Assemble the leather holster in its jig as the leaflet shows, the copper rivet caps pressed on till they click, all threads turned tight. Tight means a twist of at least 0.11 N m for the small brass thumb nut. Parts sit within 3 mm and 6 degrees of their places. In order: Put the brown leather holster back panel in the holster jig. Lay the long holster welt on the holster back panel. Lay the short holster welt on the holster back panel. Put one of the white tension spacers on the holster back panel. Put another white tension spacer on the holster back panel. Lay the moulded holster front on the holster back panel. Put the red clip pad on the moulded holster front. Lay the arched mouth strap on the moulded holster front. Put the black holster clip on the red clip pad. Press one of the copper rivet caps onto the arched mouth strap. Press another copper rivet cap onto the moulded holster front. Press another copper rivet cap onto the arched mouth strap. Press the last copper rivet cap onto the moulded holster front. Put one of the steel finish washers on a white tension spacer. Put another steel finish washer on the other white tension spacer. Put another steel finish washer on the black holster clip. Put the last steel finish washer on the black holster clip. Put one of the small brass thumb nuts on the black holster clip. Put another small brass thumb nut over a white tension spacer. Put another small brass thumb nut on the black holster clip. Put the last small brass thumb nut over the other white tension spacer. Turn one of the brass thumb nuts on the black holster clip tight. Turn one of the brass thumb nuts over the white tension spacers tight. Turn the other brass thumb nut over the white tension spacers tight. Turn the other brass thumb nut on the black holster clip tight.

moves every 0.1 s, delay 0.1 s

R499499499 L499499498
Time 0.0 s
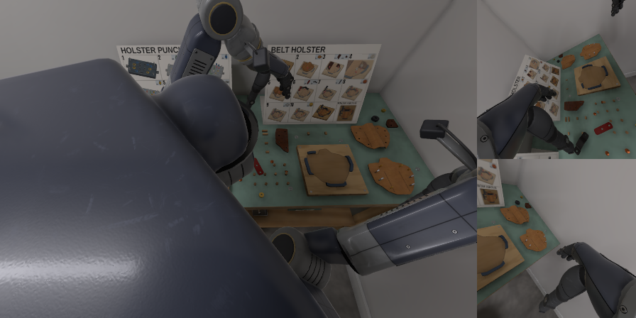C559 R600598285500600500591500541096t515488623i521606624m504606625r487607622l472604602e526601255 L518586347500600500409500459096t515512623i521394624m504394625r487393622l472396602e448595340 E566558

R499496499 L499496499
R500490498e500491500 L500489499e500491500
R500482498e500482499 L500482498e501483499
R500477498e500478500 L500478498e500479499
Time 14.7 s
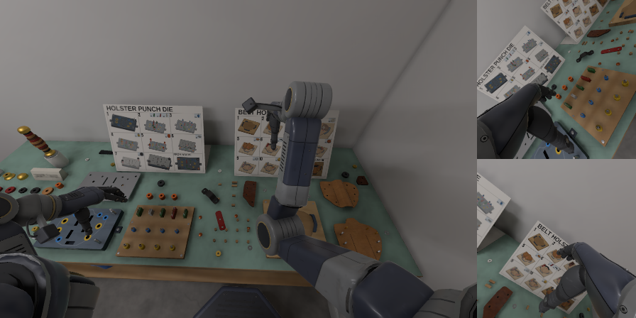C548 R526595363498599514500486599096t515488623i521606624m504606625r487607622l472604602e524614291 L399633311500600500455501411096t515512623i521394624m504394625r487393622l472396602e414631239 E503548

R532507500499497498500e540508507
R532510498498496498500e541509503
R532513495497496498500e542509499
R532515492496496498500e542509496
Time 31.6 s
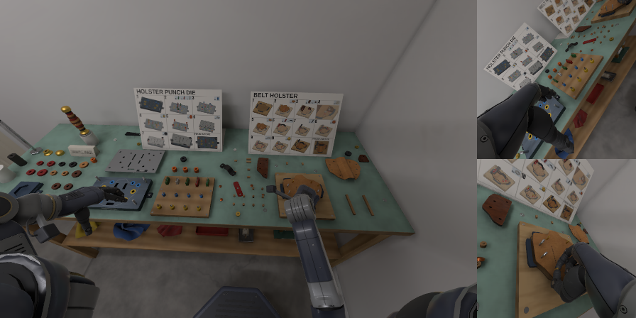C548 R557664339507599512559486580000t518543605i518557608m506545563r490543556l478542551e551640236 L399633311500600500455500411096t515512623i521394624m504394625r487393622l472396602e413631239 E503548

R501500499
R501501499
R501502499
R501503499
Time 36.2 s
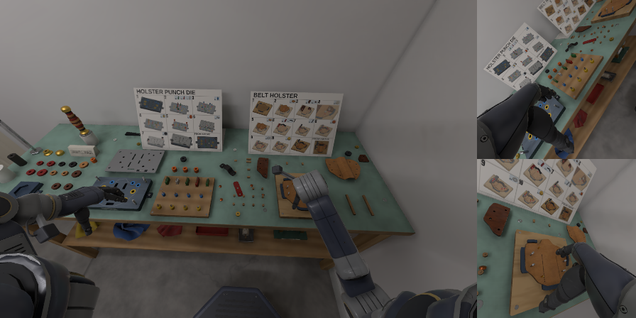C548 R557650339500600500559500581096t515488623i524605625m506607625r490540566l479539560e573636256 L399633311500600500455500411096t515512623i521394624m504394625r487393622l472396602e413631239 E503548

B533490501
B538489501
B535490501
B524493501
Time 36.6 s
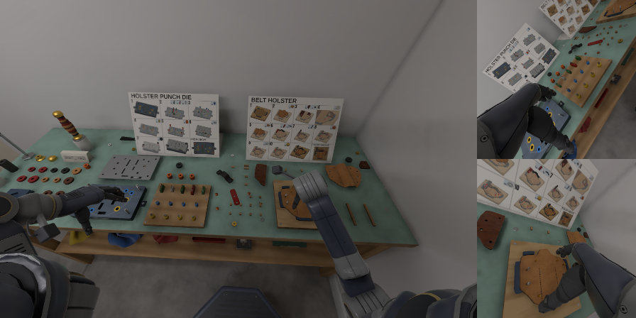C548 R557650339500600500559500581096t515488623i524606624m506607625r490540566l479539560e573636256 L399633311500600500455500411096t515512623i521394624m504394625r487393622l472396602e413631240 E503548

B510497500
hold
hold
R500500499
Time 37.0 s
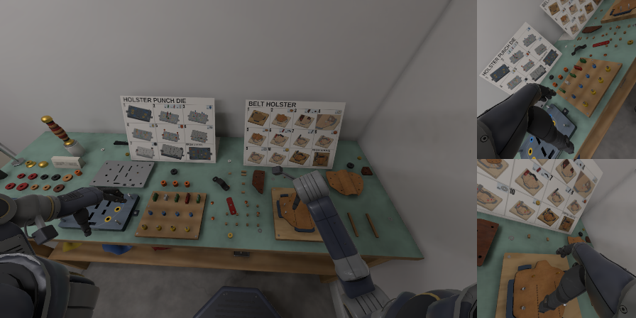C548 R557650338500600500559500581096t515488623i524606624m506607625r490540566l479539560e573636254 L399633310500600500455500411096t515512623i521394624m504394625r487393622l472396602e413631238 E503548

hold
hold
hold
hold
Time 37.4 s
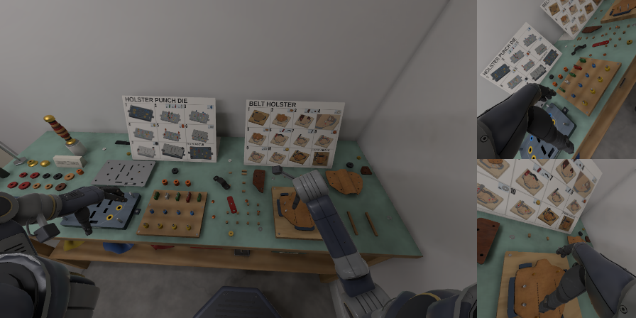C548 R557650339500600500559500581096t515488623i524606624m506607625r490540566l479539560e573636255 L399633311500600500455500411096t515512623i521394624m504394625r487393622l472396602e413631239 E503548

hold
hold
hold
hold
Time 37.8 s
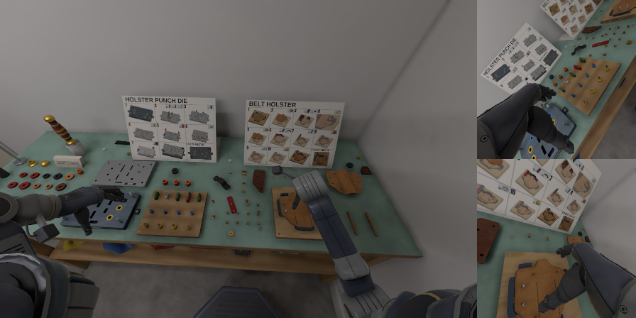C548 R557650339500600500559500581096t515488623i524606624m506607625r490540566l479539560e573636256 L399633311500600500455500411096t515512623i521394624m504394625r487393622l472396602e413631240 E503548

hold
R493499505500488500500t500505501i500496501m500498500
R486499512500476500500t500515501i500487501m500489500
R483500514500472500500t500516501i500486501m500487500
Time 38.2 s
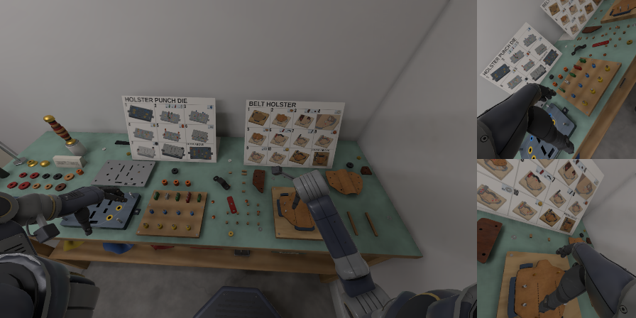C548 R556650340500600500553500585096t515489623i524605625m506606625r490540566l479539560e574635256 L399633311500600500455500411096t515512623i521394624m504394625r487393622l472396602e413631239 E503548

R482500515500470500500t500512500i500489500m500488500
R483499515501470501500i500496500m500495500e517492510
R483499515501470501500i500496500m500495500e519489513
R483499515500470501500t500503500i500499500m500499500
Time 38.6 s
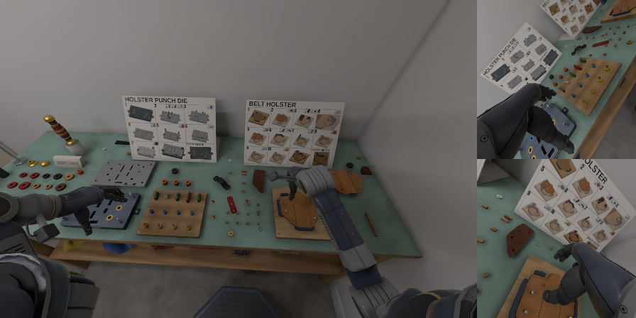C548 R548650347501600500511500599070t515506624i524590626m506592625r490540566l479539560e579633259 L399633311500600500455500411096t515512623i521394624m504394625r487393622l472396602e413631239 E503548

R482499515500470501500t500507500i500498500m500497500r500500499l500500499
R482500515501470501500t500499500m500497500r500500501l500499500
R482500515501470501500t500498500r500500501
R482499515500470501500
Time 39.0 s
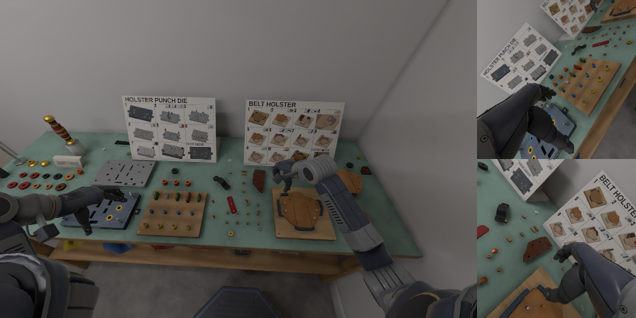C548 R540650354501600500465500594063t515510624i524588626m506589625r490540565l479539559e586627267 L399633311500600500455500411096t515512623i521394624m504394625r487393622l472396602e413631239 E503548

R482499515500470500500
R482499515500470500500t500499500l500501500
R482499515500470501500
R482499515500470501500
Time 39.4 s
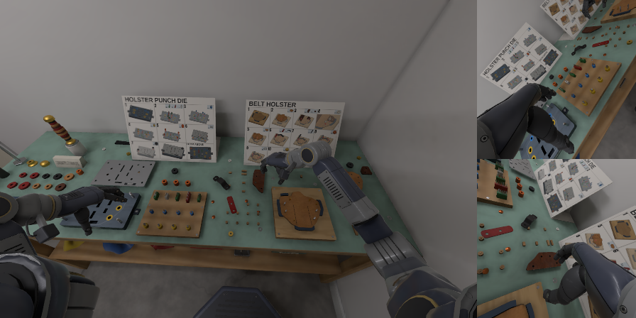C548 R532650361501600499427501568065t515507624i524587626m506587625r490540566l478539560e589618280 L399633311500600500455500411096t515512623i521394624m504394625r487393622l472396602e413631239 E503548

R482499515501470501500
R484499514501472501500
R486499512501476501500
R492499506501486500500
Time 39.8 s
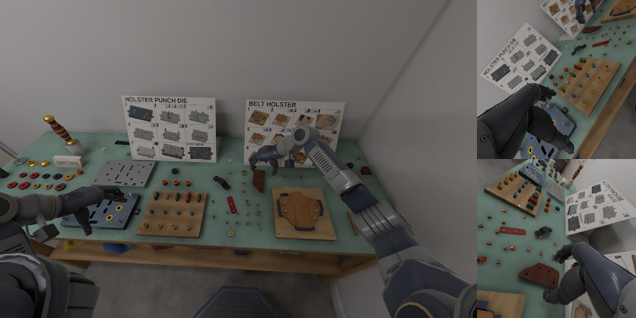C548 R524650368500600499404500529066t515506624i524587626m506587625r490540566l478539560e583608295 L399633311500600500455500411096t515512623i521394624m504394625r487393622l472396602e413631239 E503548

hold
R501499498500500500500
hold
hold
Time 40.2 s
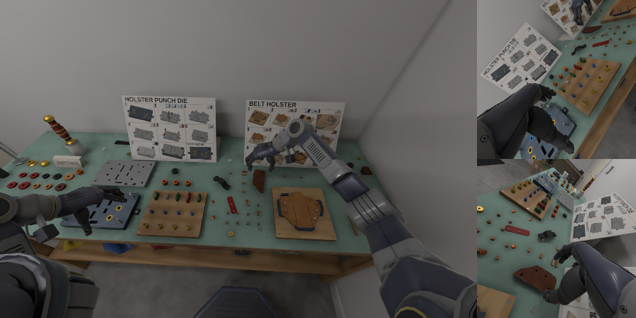C548 R521650370500600500401500517066t515506624i524587626m506587625r490540566l478539560e579605299 L399633311500600500455500411096t515512623i521394624m504394625r487393622l472396602e413631239 E503548

hold
R500510499e500500500
R500521499
R501527499
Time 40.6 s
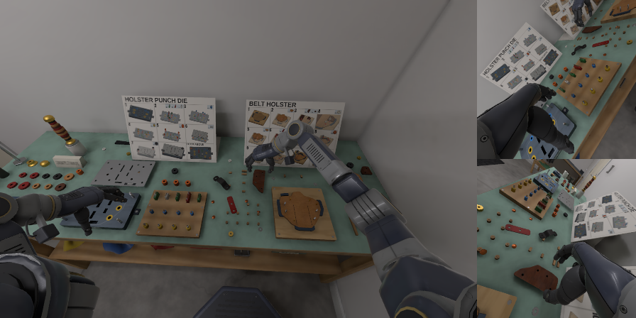C548 R521653370500600500401500517066t515506624i524587626m506587625r490540566l478539560e579605299 L399633311500600500455500411096t515512623i521394624m504394625r487393622l472396602e413631239 E503548

R501527499
R500523499
R500516499501501500500
R501511499
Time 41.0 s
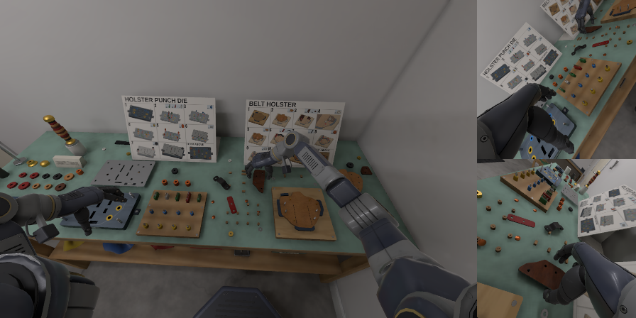C548 R521664370500600500401500517066t515506624i524587626m506587625r490540566l478539560e577609298 L399633311500600500455500411096t515512623i521394624m504394625r487393622l472396602e413631239 E503548

R501507499
R500503499
hold
hold
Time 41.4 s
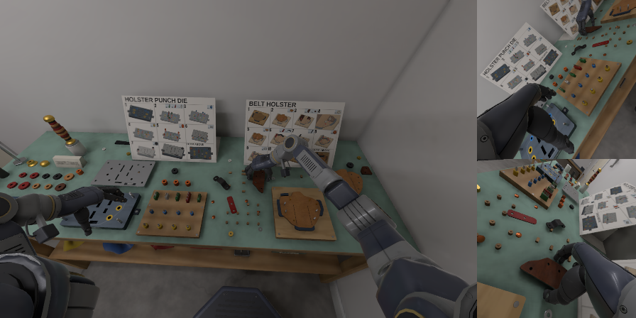C548 R521667370500600500402500518066t515506624i524587626m506587625r490540566l478539560e576610297 L399633311500600500455500411096t515512623i521394624m504394625r487393622l472396602e413631239 E503548

Rt500505500i500496500m500496500
Rt500506500m500495500
Ri500496500m500495500
R501499499t500505500i500495500m500495500
Rt500504500i500495500m500495500
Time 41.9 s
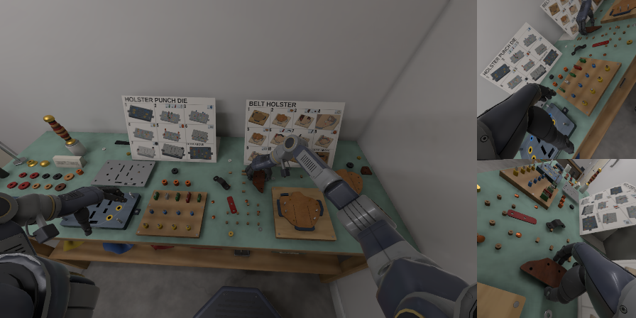C548 R521667370500600500402500518055t515512624i524583626m506582625r490540566l478539560e576610297 L399633311500600500455500411096t515512623i521394624m504394625r487393622l472396602e413631239 E503548

Rt500504500i500495500m500495500
Rt500499500i500495500m500500501
Ri500495500m500501500
Rt500507499i500497499m500496499r500500499
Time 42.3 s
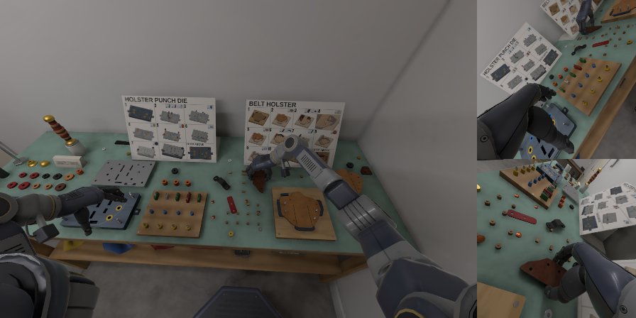C548 R521667370500600500402500518050t515513624i524577626m506579626r490540566l478539560e576610297 L399633311500600500455500411096t515512623i521394624m504394625r487393622l472396602e413631239 E503548

Rt501523496i499493498m500490497r500500497l501500498
Rt503534492i499487497m500484496
Rt503535491i498484497m499484495r500500497l501500497
Ri498482497m499482495r500500497
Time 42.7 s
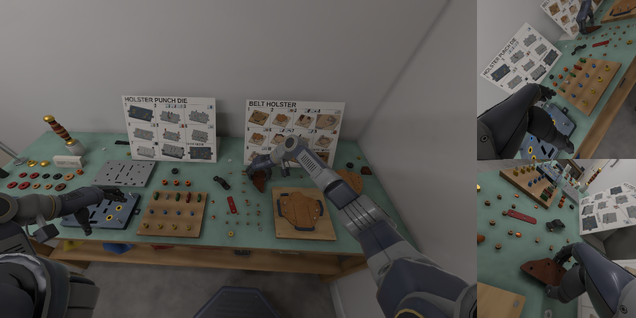C548 R521667370500600500402500518046t515516624i524577625m507578625r491540564l479539558e576610297 L399633311500600500455500411096t515512623i521394624m504394625r487393622l472396602e413631239 E503548

Rt503534491l501500498
Rr500500497l500500498
Rt503535490l500500498
Rr499500497l500500498
R501495499
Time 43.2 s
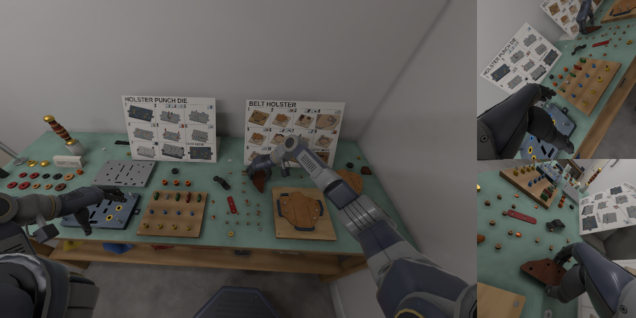C548 R521667370500600500402500518046t515516624i523576625m506577625r491540560l479540555e576610297 L399633311500600500455500411096t515512623i521394624m504394625r487393622l472396602e413631239 E503548

R501492499r500501498l500501498
R500490499
R500488499
R501481499r499501499l500501499
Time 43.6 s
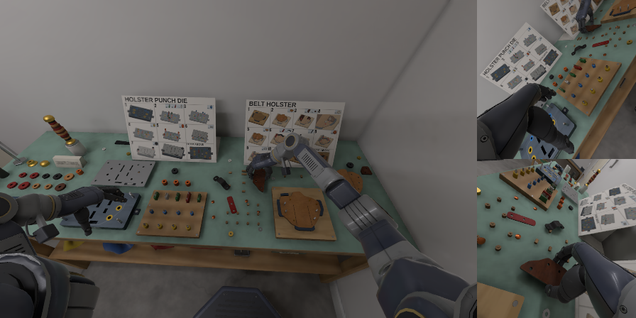C548 R521664370500600500402500518046t515516624i523577625m506577625r490540558l479540553e576609297 L399633311500600500455500411096t515512623i521394624m504394625r487393622l472396602e413631239 E503548

R501473499
R501470499e507489505
R501473498t502535490r500501499l500501499e506489506
R500484498e503493504
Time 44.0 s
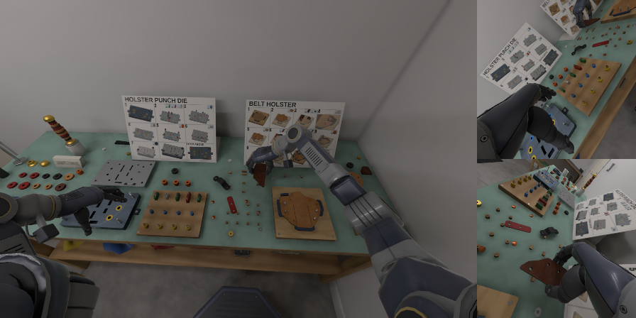C548 R521654370500600501402500518046t515516624i523577625m506577625r490541557l478541552e579606298 L399633311500600500455500411096t515512623i521394624m504394625r487393622l472396602e413631239 E503548

R500494499
hold
hold
R507499490499499500500
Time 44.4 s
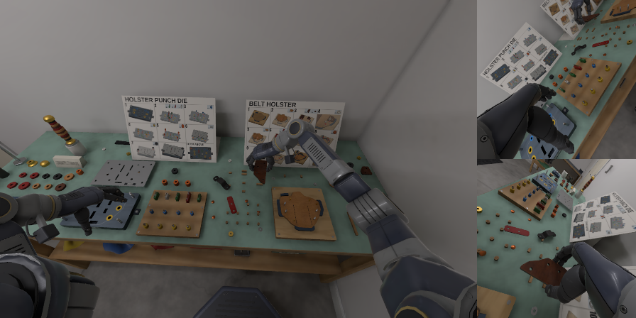C548 R521650370500600500402500518046t515516624i523577625m506577625r490542556l478542551e580605299 L399633311500600500455500411096t515512623i521394624m504394625r487393622l472396602e413631239 E503548

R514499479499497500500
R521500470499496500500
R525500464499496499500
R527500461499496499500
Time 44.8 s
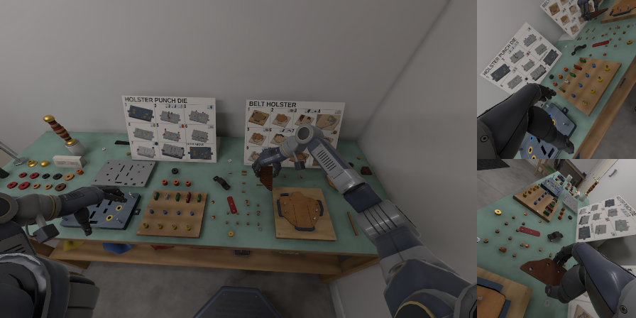C548 R528650360501600499401501514046t515516624i523577625m506577625r490542556l478542551e585608293 L399633311500600500455500411096t515512623i521394624m504394625r487393622l472396602e413631239 E503548

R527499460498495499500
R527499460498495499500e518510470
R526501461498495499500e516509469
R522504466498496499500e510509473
